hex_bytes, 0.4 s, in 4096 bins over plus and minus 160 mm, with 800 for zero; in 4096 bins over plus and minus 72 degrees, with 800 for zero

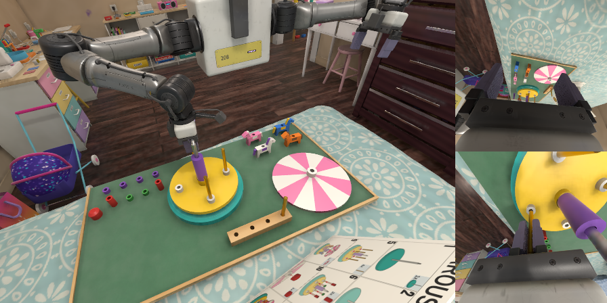R -147 398 460, 0 100 1, 20 1 -98, 9. L 440 252 712, -22 97 -9, 40 0 -92, 94. Base. Camera 542, -6 68 73, 100 9 0

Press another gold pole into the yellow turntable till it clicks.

8037FE870800800800FFD800800800800800800000800800800
